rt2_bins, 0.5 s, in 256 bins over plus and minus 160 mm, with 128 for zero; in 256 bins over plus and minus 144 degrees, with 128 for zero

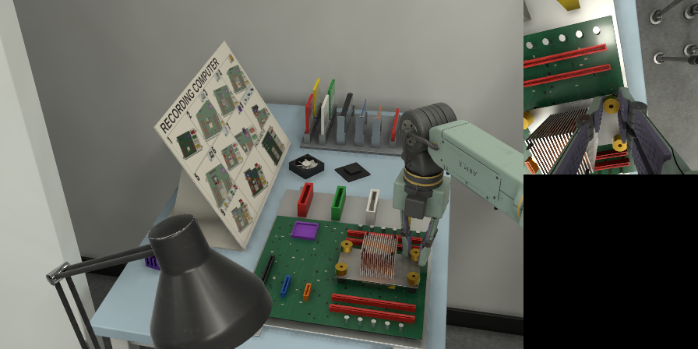R 510 97 62, 0 0 -100, -98 20 0, 19. Base. Camera 509 1024 809, 24 -81 -54, -97 -25 -5

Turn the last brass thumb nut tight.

0 128 127 128 128 128 74 235 128 128 128
